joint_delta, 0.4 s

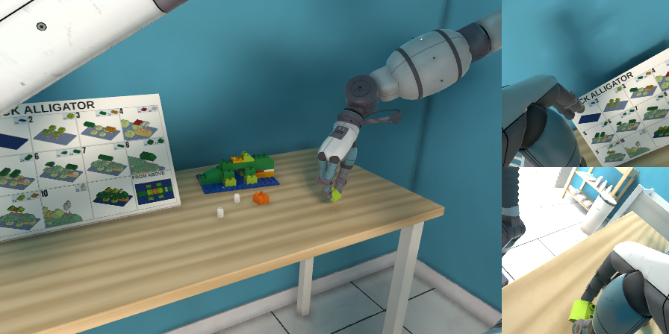R joints 73 56 -102 104 109 -42 -76, 468 -179 797, 0 4 -100, -22 98 4, 12, tips 21 36 153, 24 81 154, 9 54 83. L joints 33 53 -3 112 50 -89 20, 636 451 1133, 0 0 -100, -100 0 0, 119, tips 21 14 152, 30 -130 154, 6 -130 154. Torso joints 560. Base. Camera -151 461 1199, 78 -50 -37, -53 -85 1

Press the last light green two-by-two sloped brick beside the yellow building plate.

R534504485526412601742488t503524492i503477492m500501496 B500500500
